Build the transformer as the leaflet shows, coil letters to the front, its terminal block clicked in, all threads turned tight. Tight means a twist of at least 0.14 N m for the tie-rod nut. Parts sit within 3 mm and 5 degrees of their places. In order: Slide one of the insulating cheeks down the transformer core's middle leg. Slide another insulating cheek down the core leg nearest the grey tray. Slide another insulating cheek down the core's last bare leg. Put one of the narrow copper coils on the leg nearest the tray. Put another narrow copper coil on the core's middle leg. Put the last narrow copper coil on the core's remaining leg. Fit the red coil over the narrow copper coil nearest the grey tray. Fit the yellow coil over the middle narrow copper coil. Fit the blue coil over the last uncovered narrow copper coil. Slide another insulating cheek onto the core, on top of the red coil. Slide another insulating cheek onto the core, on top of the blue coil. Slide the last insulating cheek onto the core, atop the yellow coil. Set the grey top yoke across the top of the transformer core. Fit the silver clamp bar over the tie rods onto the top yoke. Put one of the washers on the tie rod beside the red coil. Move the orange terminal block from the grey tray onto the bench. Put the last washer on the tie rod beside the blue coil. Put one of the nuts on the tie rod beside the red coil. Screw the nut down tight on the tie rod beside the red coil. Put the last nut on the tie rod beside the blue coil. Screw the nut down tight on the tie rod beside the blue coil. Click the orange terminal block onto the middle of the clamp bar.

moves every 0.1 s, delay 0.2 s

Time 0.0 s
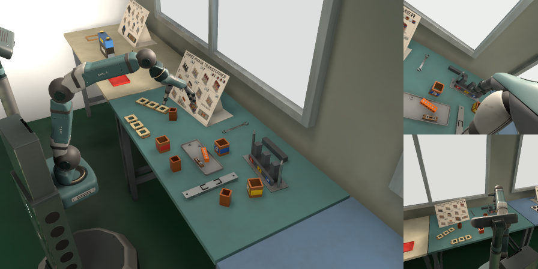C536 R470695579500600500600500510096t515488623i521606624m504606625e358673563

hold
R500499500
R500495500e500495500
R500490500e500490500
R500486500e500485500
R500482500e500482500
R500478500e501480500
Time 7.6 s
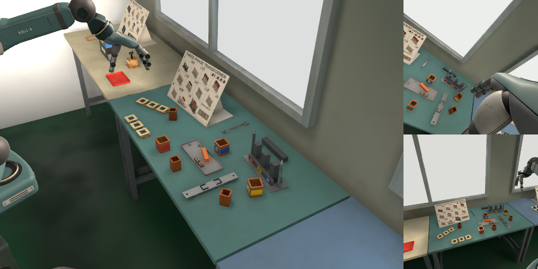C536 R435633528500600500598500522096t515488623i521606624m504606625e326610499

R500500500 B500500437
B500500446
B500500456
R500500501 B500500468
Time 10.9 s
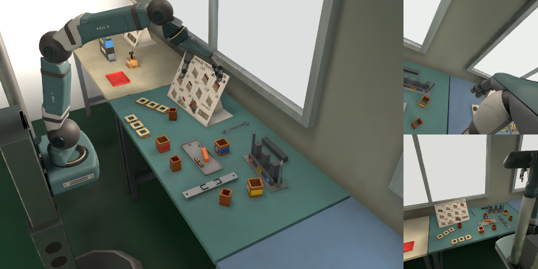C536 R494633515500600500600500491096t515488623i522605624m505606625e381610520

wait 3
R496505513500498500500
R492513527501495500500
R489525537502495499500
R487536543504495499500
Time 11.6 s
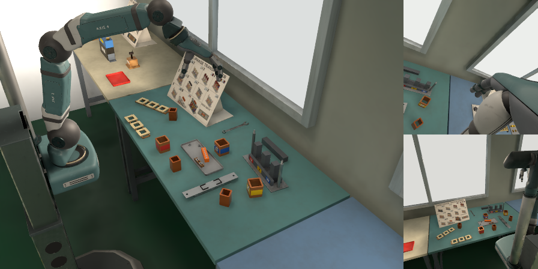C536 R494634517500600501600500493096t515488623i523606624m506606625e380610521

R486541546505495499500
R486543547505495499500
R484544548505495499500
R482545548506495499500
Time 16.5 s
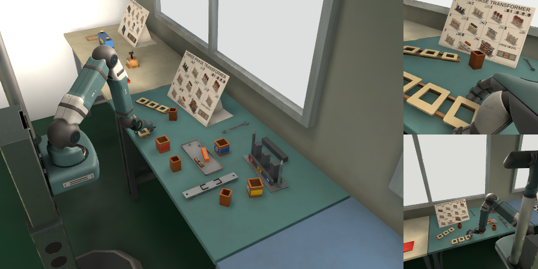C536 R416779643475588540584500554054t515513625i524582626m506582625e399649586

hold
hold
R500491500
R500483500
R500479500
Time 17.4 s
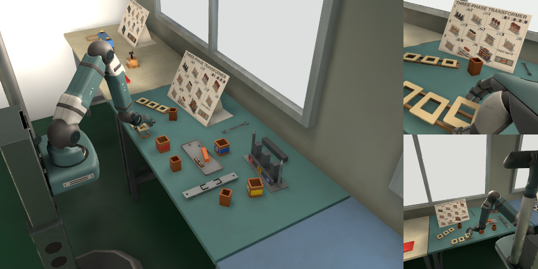C536 R416771643475588540584500554054t515513624i524582625m506581625e397642582

hold
B501500500
B510500500
B524500500
B536500500
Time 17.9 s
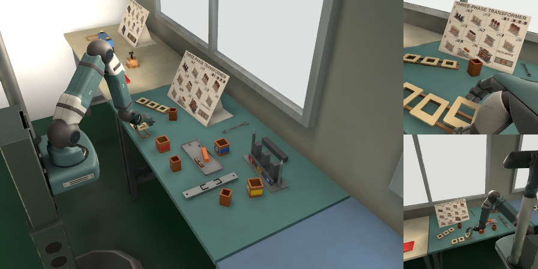C536 R417770643475588540584500554054t515513624i524582625m506581625e398641582

B539500500
B531500500
B515500500
hold
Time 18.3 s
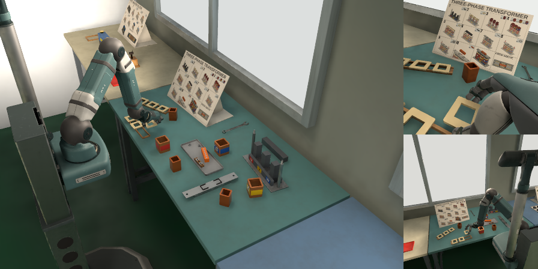C536 R429771650475588540584500554054t515513624i524582625m506581625e408641588

hold
R500500500
hold
hold
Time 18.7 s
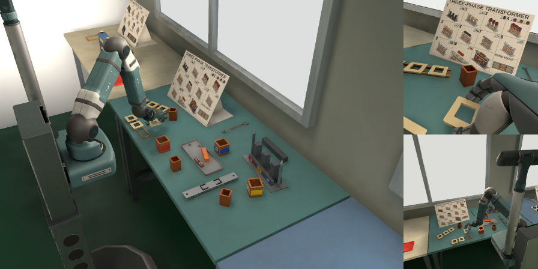C536 R431770652475588540584500554054t515513624i524582625m506581625e412641590

hold
R508488495500502500500
R518477490500504500500
R531475481499507500500
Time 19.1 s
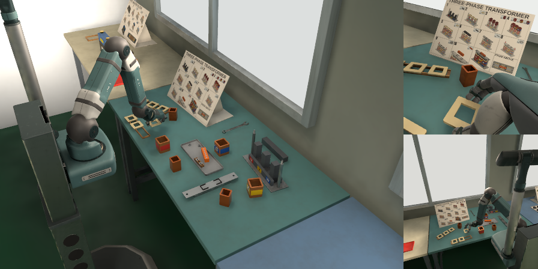C536 R431771652475588540584500554054t515513624i524582625m506581625e412641590

R543480474499510499500
R551485470498511499500
R555487469498512499500
R556486468498512499500
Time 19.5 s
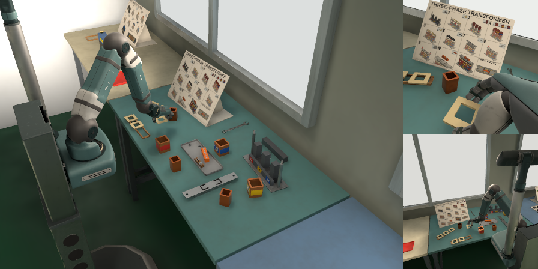C536 R444761645479588542589500545054t515513624i524582625m506581625e414634581

R557486467497511499500
R557486467497511499500
R557486466498511499500
R557486466498510499500
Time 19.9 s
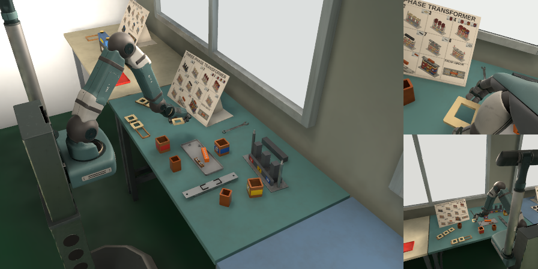C536 R470755630488590541596500527054t515513624i524582625m506581625e423630568

R557486466497510499500
R557486466497510499500
R557487466498509499500
R557487466498509499500
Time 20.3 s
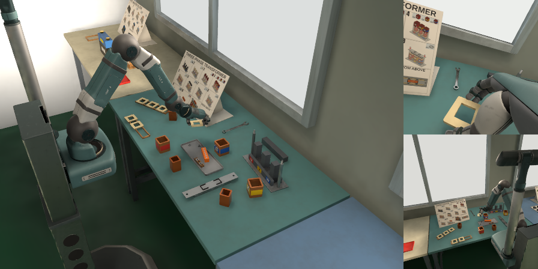C536 R491749618494591540599500514054t515513624i524582625m506581625e427629562

R557486466497508500500
R557486466497508500500
R557486466498507499500
R556487466498507499500
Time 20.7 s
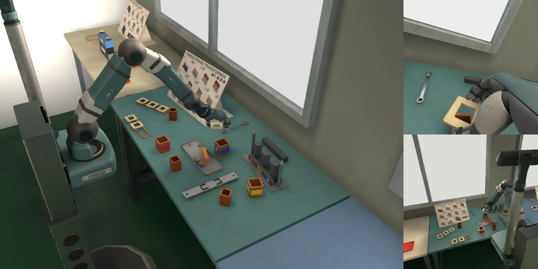C536 R515744605500593537600500501054t515513624i524582625m506581625e434631555

R555489466498506500500
R554497468498506500500
R551507469499506500500
R543516474499505499500
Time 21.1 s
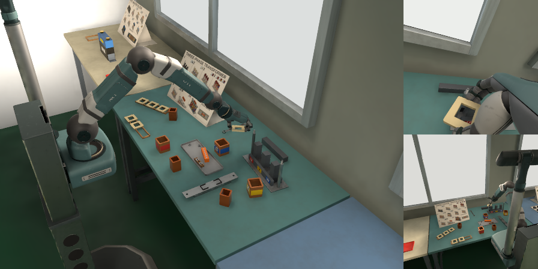C536 R539738591503594534600500490054t515513624i524582625m506581625e442637550

R534521479499504499500
R524521484500503499500
R517517489500502499500
R509510494
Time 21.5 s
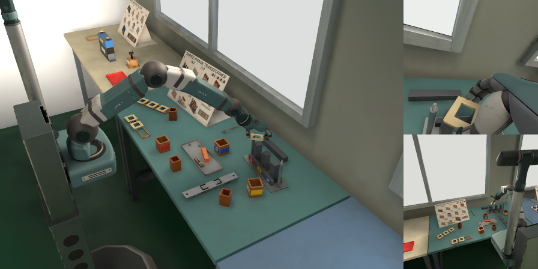C536 R560745579505595532598501483054t515513624i524582625m506581625e455652546

hold
hold
hold
R503501493499500500500m500496500
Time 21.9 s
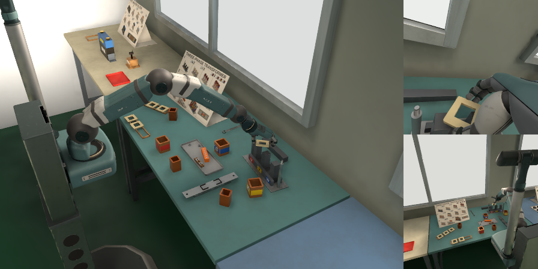C536 R563749577506595532598500481054t515513624i524582625m506581625e457655546

R506501487498500500500t500505500m500497500
R507501484497499500500t500504500i499499500
R507502483496499500500
R508502483496499501500
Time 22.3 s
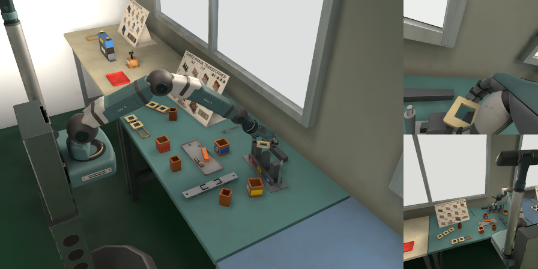C536 R564749575506595530598500481054t515513624i524582625m506582625e457656545

R508502482496499501500t500504500i500499500
R508501482497499500500
R507502483497499500500
R506504485497499500500
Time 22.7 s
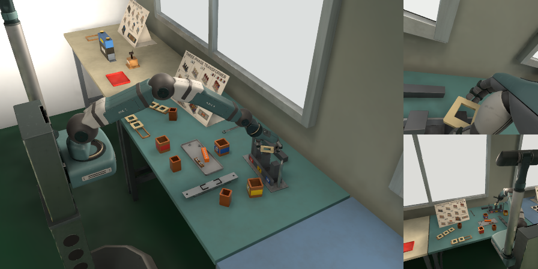C536 R568750567504597525599500483054t515512624i523582625m506582625e459658542

R506506487497498500500
R503509492495496501500
R501510498493492501500
R501506502490487500500
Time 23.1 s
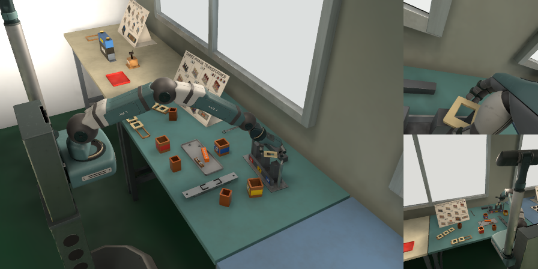C536 R570751560504598521599499485054t515512624i524582625m506582625e461661540

R501502503487483500500
R500500503486481499500
R499500503486481498500
R499501503487481498500
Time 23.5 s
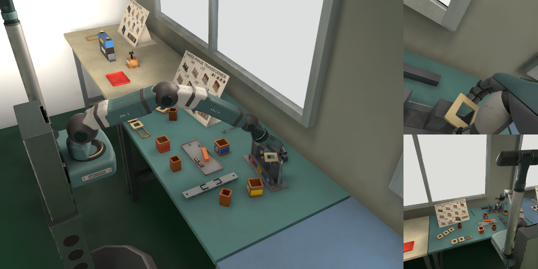C536 R571754560500600507600499504055t515512624i524582625m506582626e462665540

R499501502488483497500t500503500i500499500m500498500
R499501501493490498500t500501500m500499500
Rt500499500i500501500m500501500
R500500500500499500500t500497500i500503500m500503500
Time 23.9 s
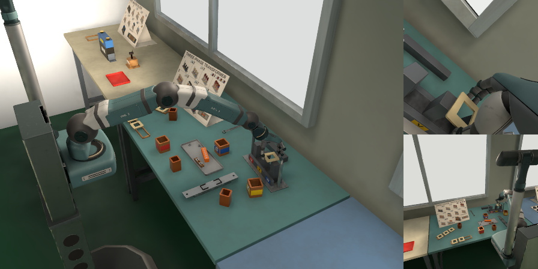C536 R571754560505599488595500532055t515512624i524582625m506582626e462666542

Rt500496500i500505500m500504500
R500500500500500500500i500503500
Rm500502500
hold
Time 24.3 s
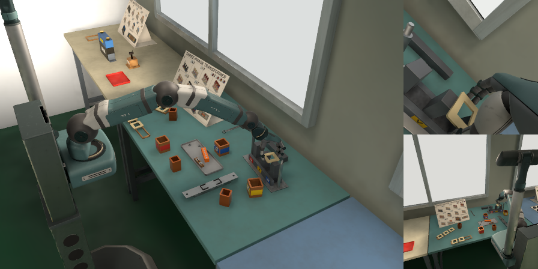C536 R570755560506599486594500535062t515509624i524586625m507585626e462665542

Rt500505500i500495500m500495500
hold
Rt500505500i500495500m500495500
Rt500499500i500495500m500494500
Rt500501500i500499500m500499499
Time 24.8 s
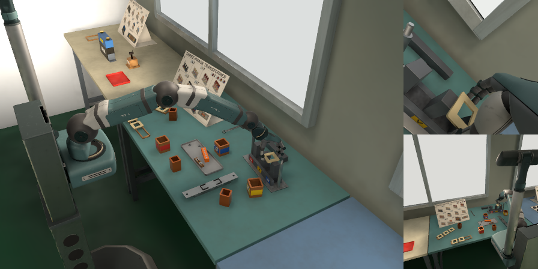C536 R570755560505599486594500534056t515511624i524583625m507582626e462665542

Rt500504500m500499499
Rt500506500
Ri500499500
Rt500504500m500498500
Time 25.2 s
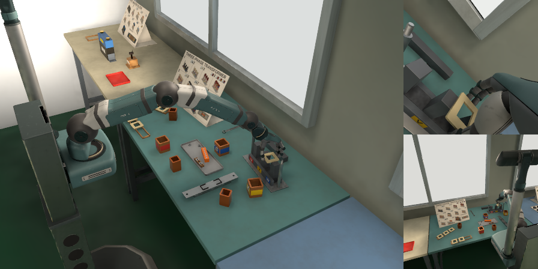C536 R570755560505599486594500534056t515510624i524581625m507581625e462665542

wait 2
R499494504500499500500t500506500i500497500m500496500
R497489508t500507500
R494491514500497500500i500496500
R492497518499496500500m500496499
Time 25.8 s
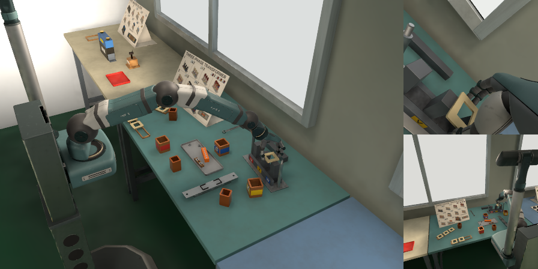C536 R570753561506599486594500535054t515511625i524581625m507581626e462664543

R493501517499497500500t501507499
R495502512500498500500
R497501507
hold
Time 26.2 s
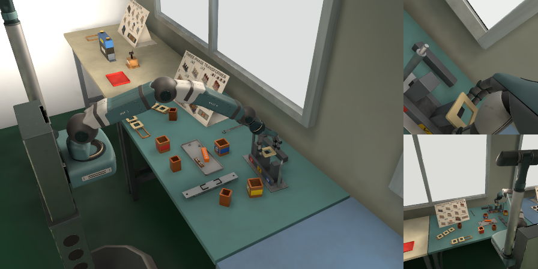C536 R567752568506599485592500539054t515512625i524581626m507581625e460662545

hold
hold
R501502500
R502505500
R502506500
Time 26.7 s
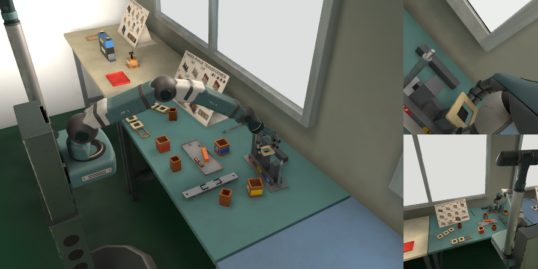C536 R567752569506599486592500540054t516512624i524581626m507580625e460662546

R501507499
R500507499
R500506500
hold
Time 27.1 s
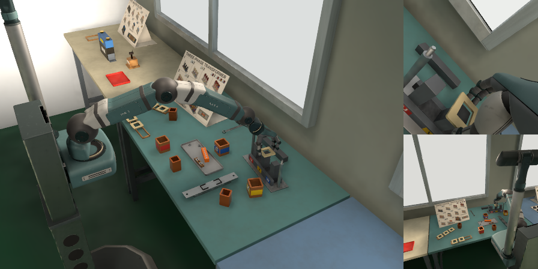C536 R568754569506599485592500540054t516512624i524581626m507580625e461664546

hold
R499500500
hold
R500501500
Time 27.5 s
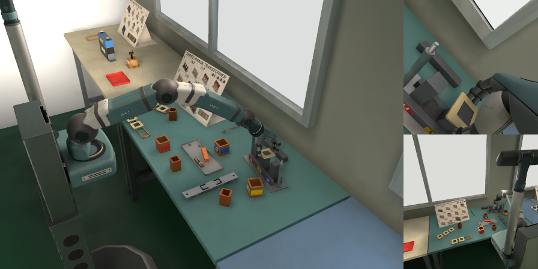C536 R568756569506599485592500540054t516511624i524581626m507580625e461665546

R500508500
R500516500
R500521500
R500523500
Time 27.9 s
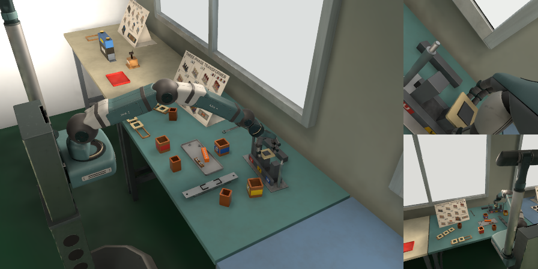C536 R567757569506599486592500540054t516511624i524581626m507580625e462666546

R500523500
R500522500500499499500
R500519500
R500514500500500500500
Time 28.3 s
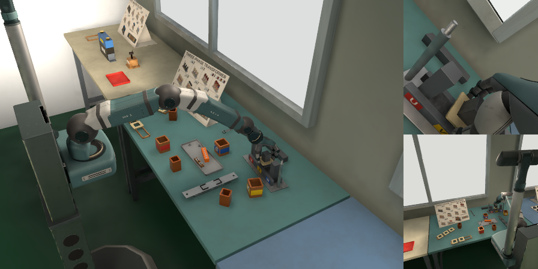C536 R567767569506599485592500540054t516511624i524581626m507580625e464672546

R500508500
hold
hold
Rt500505500i499498500m500498500
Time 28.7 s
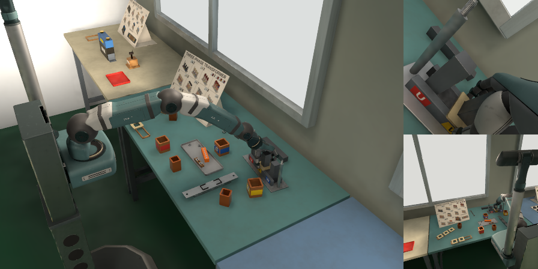C536 R568773569507599485592500540054t516511624i524581626m507580625e465676546

Rt500502500i500499500m500499500
Rt500499500i500501500m500501500
Rt500497500i500503500m500503500
Rt500495500i500505500m500505500
Rt500494500i500506500m500506500
Rt500497500i500504500
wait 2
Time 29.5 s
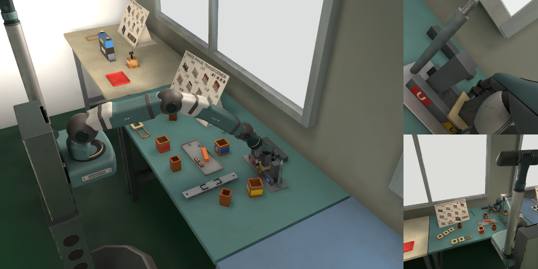C536 R567773569507599485592500540064t515507624i524586626m507586626e465676546

hold
R500482500
R499462500t500499500i500501500m500502500
R496448503500499500500
R490445509i500501500
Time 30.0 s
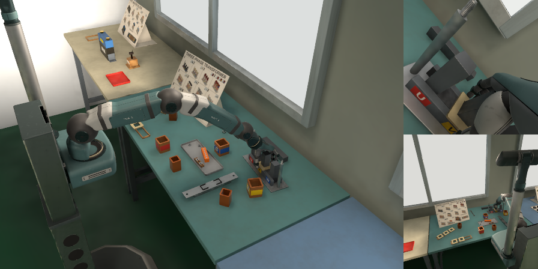C536 R567771569507599485592500540067t515505624i524588626m507588626e464674546

R480450521501497500500
R468458532502496501500
R461466540503496502500
R457472544503496502500
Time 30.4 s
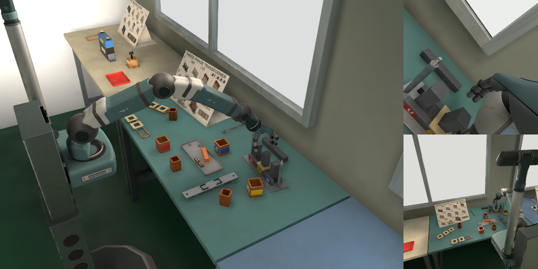C536 R561747575508599486590499543069t515505624i524589626m507590626e455652548

R454486546504496502500
R453499548504496502500
R452508550504496503500
R452512550504495503500
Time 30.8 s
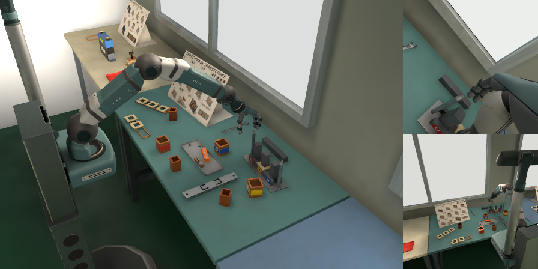C536 R542737594507599492588498548069t515505624i524589626m507590626e443640554

R452513550504495502500
R452513549504495502500
R452513550504495503500
R452513550504495503500
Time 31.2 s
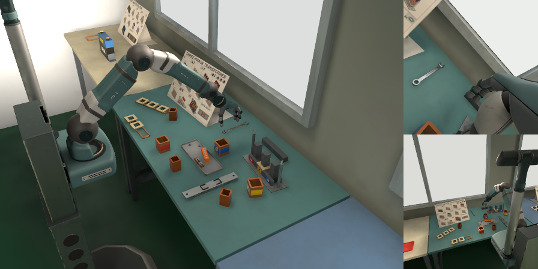C536 R524742612505600498584497554069t515505624i524589626m507590626e438637560

R452513550504494503500
R452513549504494503500
R452513549504494503500
R452513549503494503500
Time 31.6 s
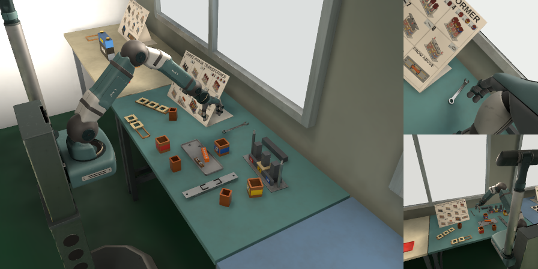C536 R504747633500600504580497560069t515505624i524589626m507590626e432637569

R451513549503494504500
R452513549503494504500
R452513550504494504500
R451513549504495504500
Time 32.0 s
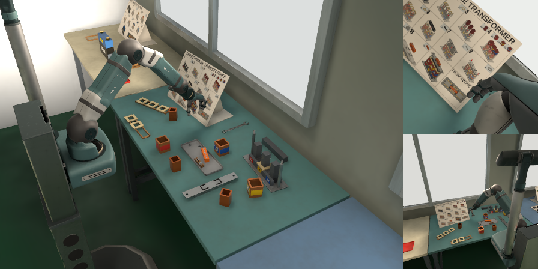C536 R481753656494599509573498568069t515505624i524589626m507590626e424641582

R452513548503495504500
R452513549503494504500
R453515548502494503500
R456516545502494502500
